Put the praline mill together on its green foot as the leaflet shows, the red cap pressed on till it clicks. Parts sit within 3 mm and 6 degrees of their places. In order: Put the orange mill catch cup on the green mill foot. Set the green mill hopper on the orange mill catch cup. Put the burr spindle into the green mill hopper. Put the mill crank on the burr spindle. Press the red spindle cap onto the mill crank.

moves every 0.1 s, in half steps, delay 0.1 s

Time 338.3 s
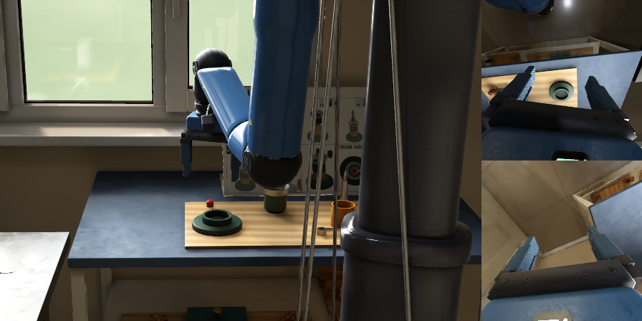C518 R683638651500600500403500524094e645591581 L487638643499600500403499524094e514605572

hold
B502500500
B507501500
B514501500
B521502500
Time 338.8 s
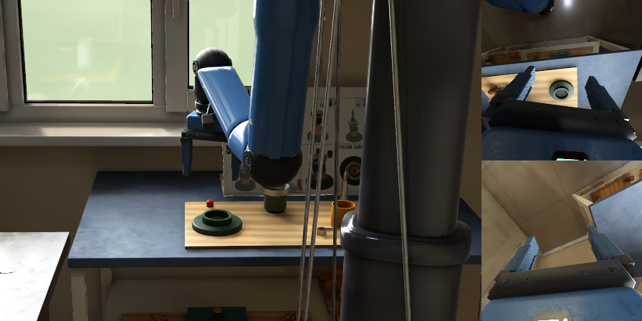C518 R683638653500600500403500524094e646591584 L487638645500600501403499524094e515605575

B526502500
B530502500
B532502500
B532503500
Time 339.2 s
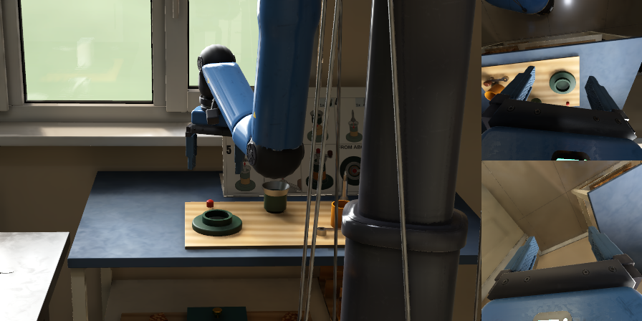C518 R686638667500600500403500524094e648591597 L489638659499600500403499524094e517605588

B529503500
B526502500
B522502500
B517502500
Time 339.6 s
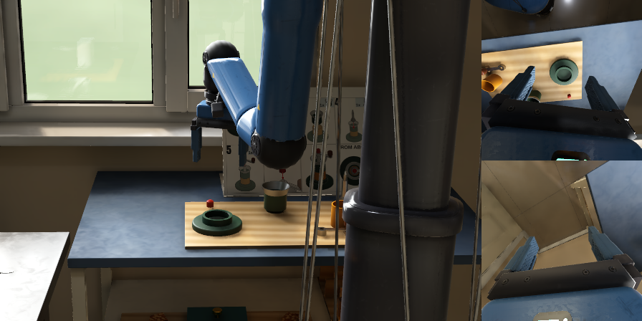C518 R687638679500600500403500524094e650591609 L491638671499600500403499524094e519605600

B510501500
hold
hold
L525508500500500500484
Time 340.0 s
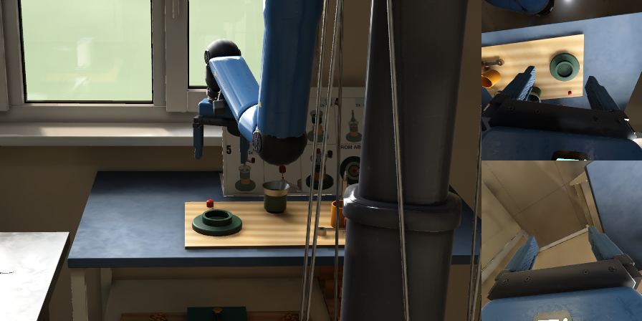C518 R688638681500600500403500524094e650591612 L491638673499600500403499524094e519605602

L553520512
L575530522
L588536527
L592538526
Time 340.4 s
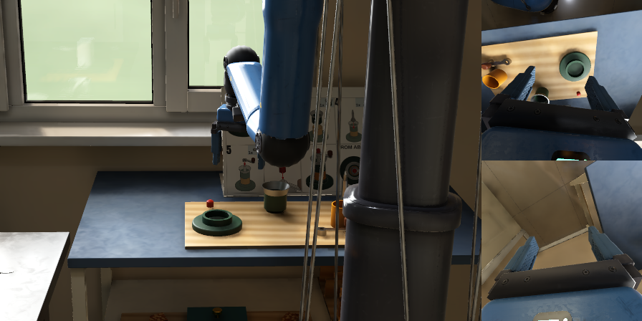C518 R688638681500600500403500524094e650591611 L507645677499600500403499524079e521605601

L593538523
L593536523
L593536523
L593536525
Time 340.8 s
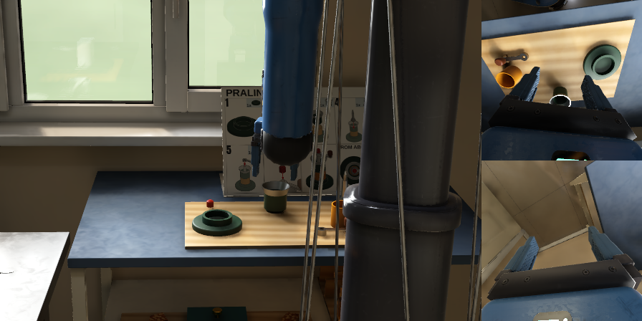C518 R688638681500600500403500524094e650591612 L527653682499600500403499524078e523605604

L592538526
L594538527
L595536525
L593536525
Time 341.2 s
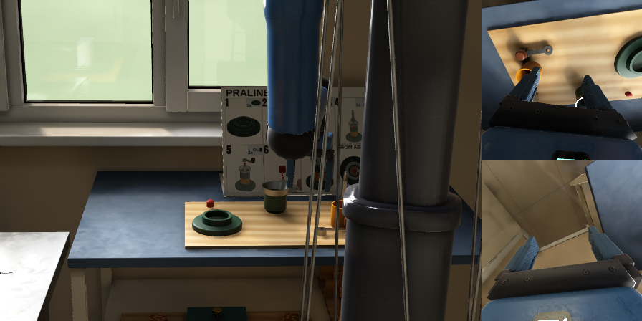C518 R688638681500600500403500524094e650591612 L548662688499600500403499524078e527604611

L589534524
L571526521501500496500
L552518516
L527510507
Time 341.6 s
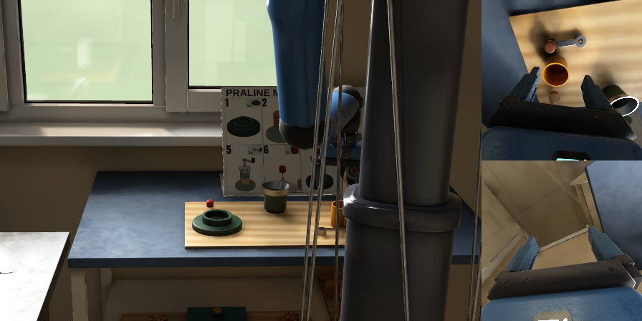C518 R688638681500600500403500524094e650591612 L564668692500600500403500524078e533601619

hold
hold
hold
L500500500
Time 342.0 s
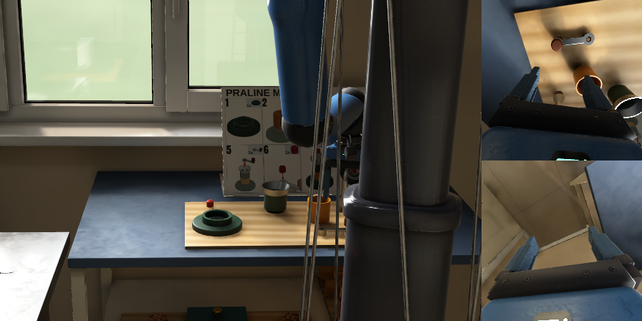C518 R688638681500600500403500524094e650591612 L565668692500600500403500524078e533601620

hold
hold
L487496509500488500500
L470492519500476500500
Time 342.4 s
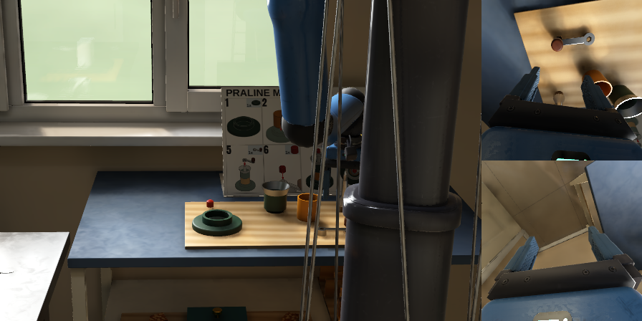C518 R688638681500600500403500524094e650591612 L564668693500600500402500521078e533601620

L456492526500466500500
L449496530499458502500
L446500531499456502500
L450504532500458500500
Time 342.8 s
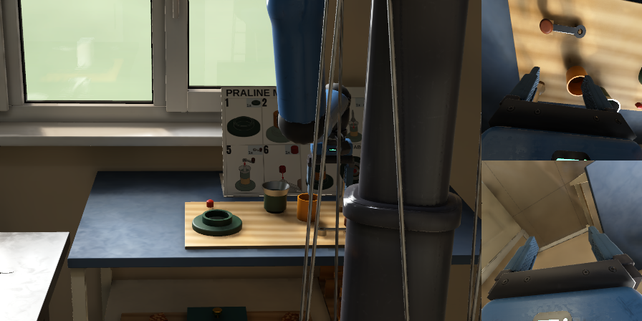C518 R688638681500600500403500524094e650591612 L553667700500600500400500491078e531600624

L460506525500466500500
L473506518500478500500
L485504509502488501500
hold
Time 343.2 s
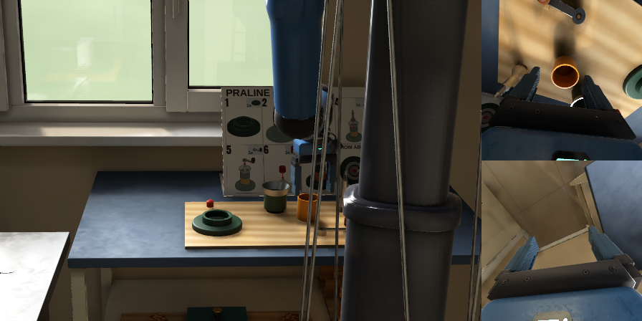C518 R688638681500600500403500524094e650591612 L547669704500600500404500472078e529599627

hold
hold
hold
L495508505500490500500
L490518508500480500500
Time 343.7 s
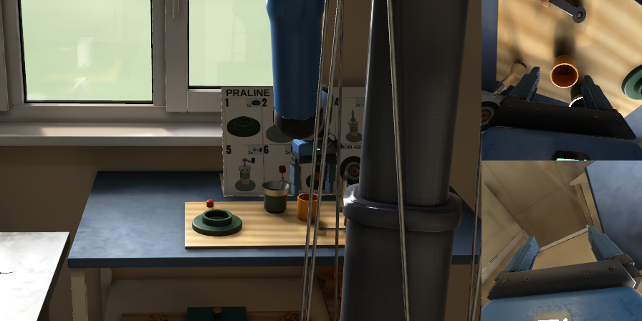C518 R688638681500600500403500524094e650591612 L547669704500600500404500471078e529599627

L490528506500478500500
L496536501500480500500
L501540498500488500500
L502536499
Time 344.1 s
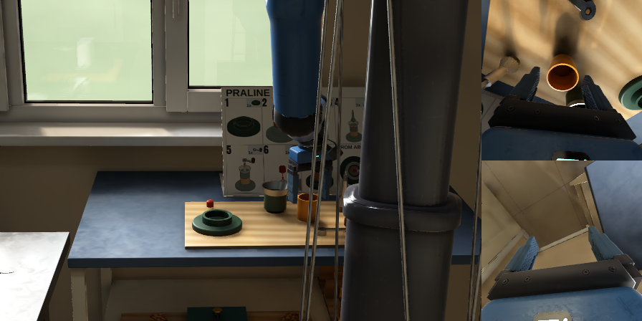C518 R688638681500600500403500524094e650591612 L545676705500600500410500457078e529598629

L502520501
hold
hold
L499498498500500500460
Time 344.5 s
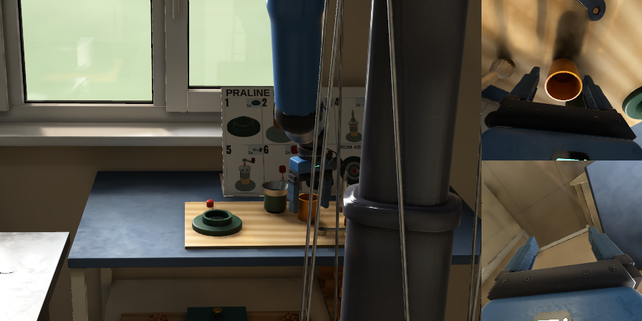C518 R688638681500600500403500524094e650591612 L546680705500600500410500456078e530598630

L498500499500500500460
L500500500500500500460
L500500500500500500460
L500498500500500500460
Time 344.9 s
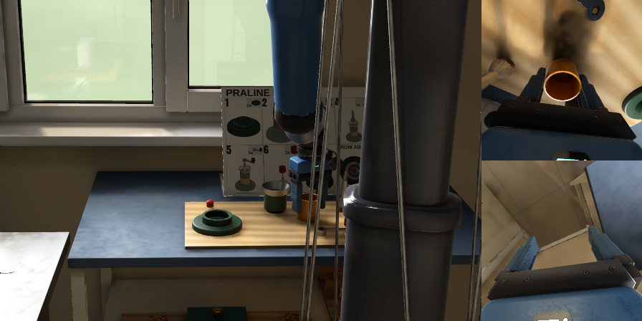C518 R688638681500600500403500524094e650591612 L545680705500600500410500456056e530598630

L500500500500500500490
L500496500500500500490
L496472499500500500490
L492446498
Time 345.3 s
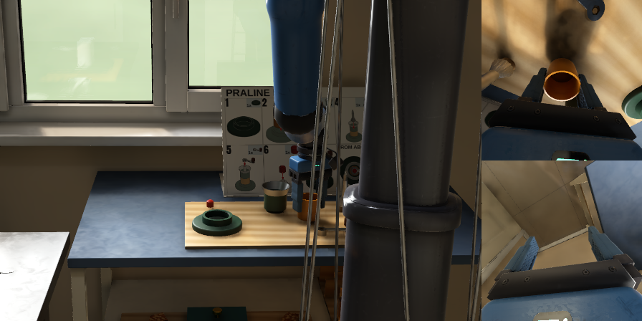C518 R688638681500600500403500524094e650591612 L545677705500600500410500456055e529598629

L479426494500502500500
L464418488
L441432482
L421454477498502499500
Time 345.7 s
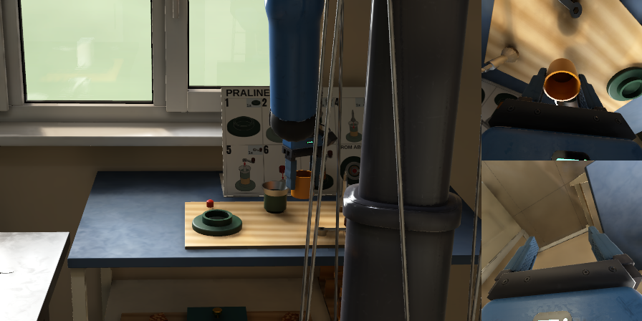C518 R688638681500600500403500524094e650591612 L537661703500600501410500457055e526601623

L409476476
L403494474499502502500
L401500474499502502500
L403500474499502502500
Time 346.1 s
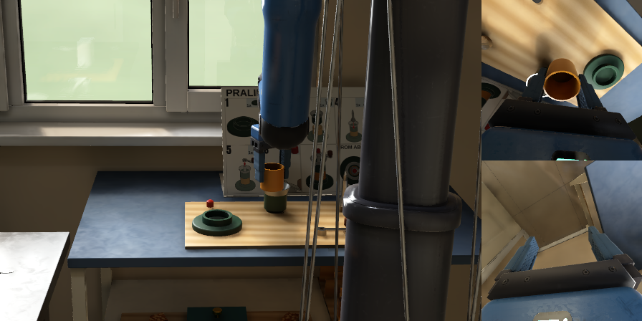C518 R688638681500600500403500524094e650591612 L516658697500600500409500459055e521603617

L404500472499502502500
L405502475499502502500
L413520477500502500500
L427538481500502500500
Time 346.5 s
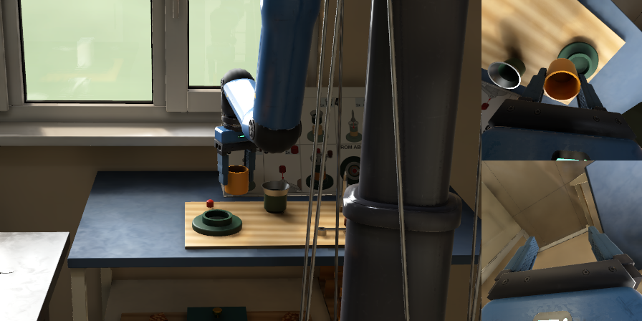C518 R688638681500600500403500524094e650591612 L496660692501600500408500460055e517603615

L456546486499502502500
L483544495
L496526499
L500508500
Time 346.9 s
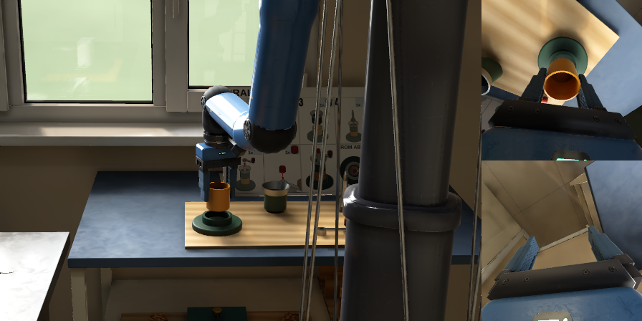C518 R688638681500600500403500524094e650591612 L490669690500600500408500461055e515603615

hold
hold
L499508498502500499500
L497518497
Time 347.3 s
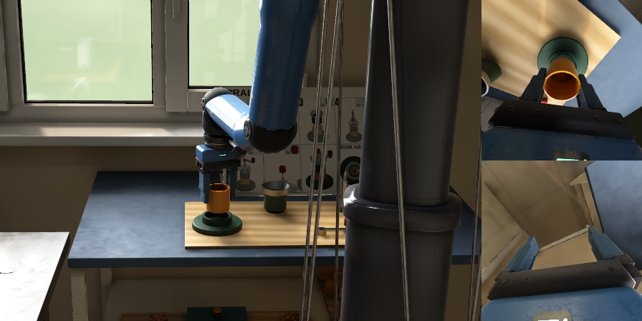C518 R688638681500600500403500524094e650591612 L490670690500600500408500461055e515603614

L497522497502500501500
L498520499
L500518500
L500514500
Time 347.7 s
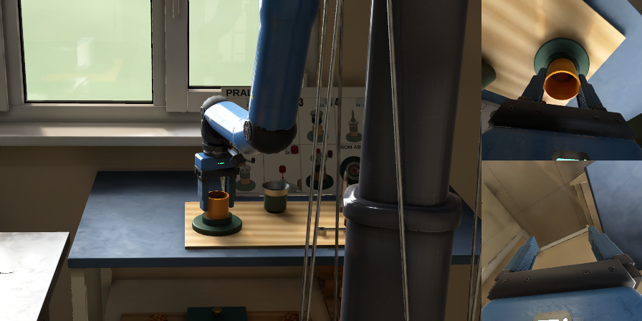C518 R688638681500600500403500524094e650591612 L489674690500600501408500461055e515603614

L500512500
L500508500
L500504500
hold
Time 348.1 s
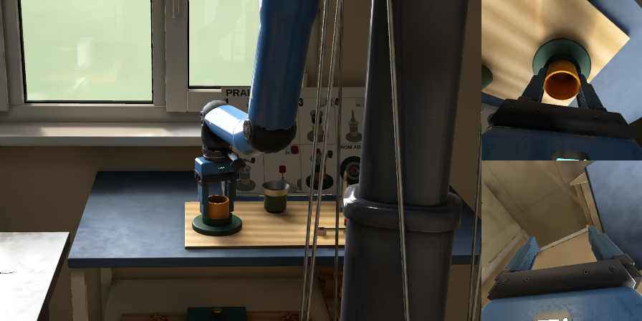C518 R688638681500600500403500524094e650591612 L489676690500600501408500461055e515603615

hold
L500502500500500500510
L500502500500500500509
hold
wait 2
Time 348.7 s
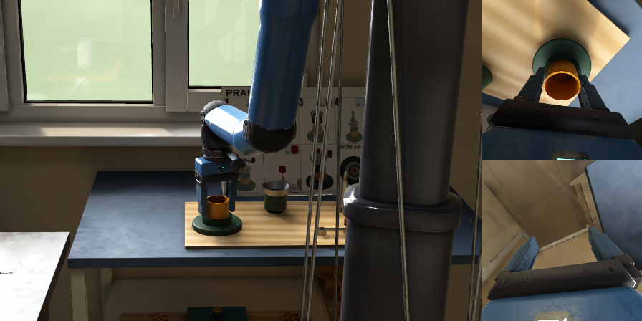C518 R688638681500600500403500524094e650591612 L489677690500600501408500461064e515603615

hold
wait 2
L500472500500500500530
L504444501
L519434513
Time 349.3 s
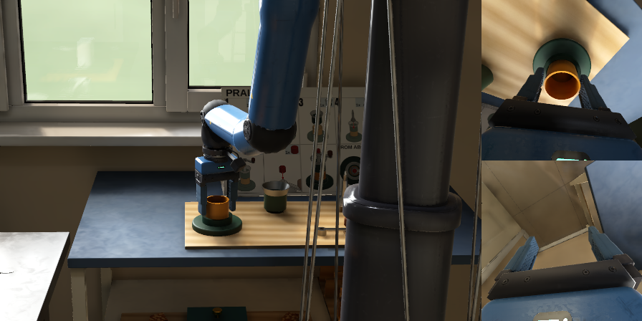C518 R688638681500600500403500524094e650591612 L489672690500600501408500461064e515603614

L540440527500498500500
L561468545
L574496557498496499500
L579508562
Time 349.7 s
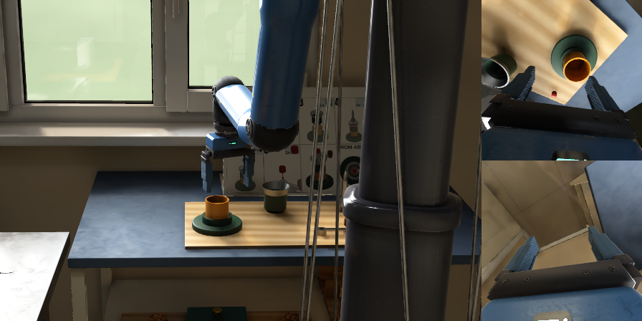C518 R688638681500600500403500524094e650591612 L500663697499600501408500460094e517602620

L581508563498496499500
L581508561
L578506556501498498500
L562506545501498498500
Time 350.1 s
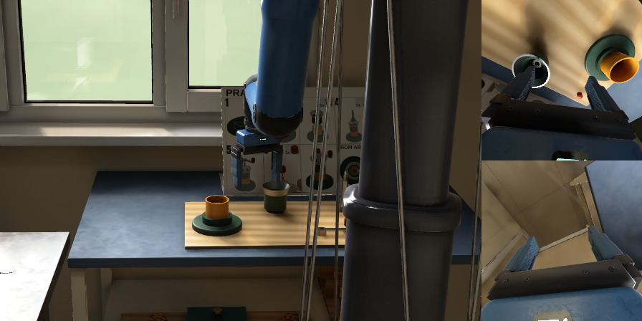C518 R688638681500600500403500524094e650591612 L518665711499600500409499457094e521597633

L545504533
L523500516502498501500
L507500506
L500500500501500498500
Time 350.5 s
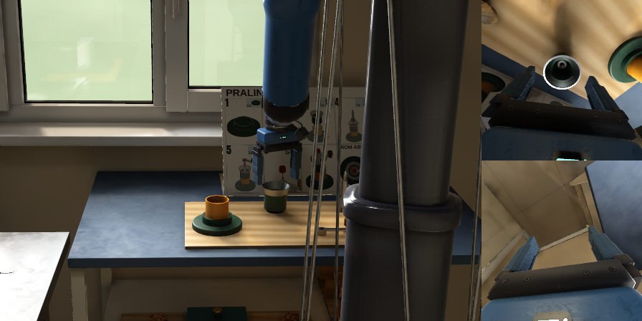C518 R688638681500600500403500524094e650591612 L526666717499600500410499456094e524594638

hold
hold
L496516499
L497530497
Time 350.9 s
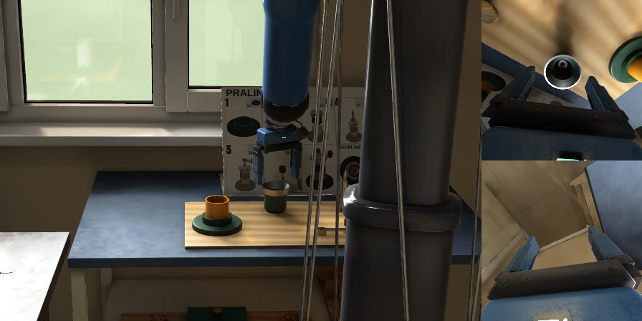C518 R688638681500600500403500524094e650591612 L526666717500600500410500456094e523594638

L499532498
L498528499
L498516499
hold
